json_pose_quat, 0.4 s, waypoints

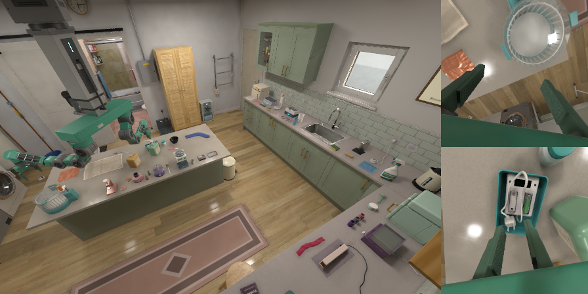R 127 -568 1007, 0 -2 -100, -96 29 -1, 32. L 623 395 1216, 0 0 -100, 0 100 0, 104. Base. Camera -1308 943 2287, 22 -75 -63, -97 -25 -4
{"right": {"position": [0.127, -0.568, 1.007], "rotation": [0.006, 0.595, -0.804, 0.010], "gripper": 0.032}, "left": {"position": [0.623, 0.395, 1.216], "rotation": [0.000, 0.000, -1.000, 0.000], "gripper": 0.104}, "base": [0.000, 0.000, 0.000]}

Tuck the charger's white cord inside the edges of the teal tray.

{"right": {"position": [0.103, -0.584, 1.018], "rotation": [0.034, 0.631, -0.774, 0.028], "gripper": 0.030}, "base": [-0.001, 0.000, 0.001]}
